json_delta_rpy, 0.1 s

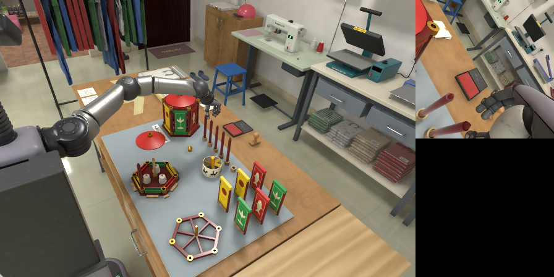R 184 -766 202, -3 4 -100, 20 -98 -5, 26, tips 12 20 105, 20 59 105, 5 59 105, -8 33 56. Base. Camera -695 -153 931, 64 -44 -63, -53 -85 5

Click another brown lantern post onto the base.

{"arm": {"position": {"x": 0.2, "y": 0.5, "z": -0.6}}}
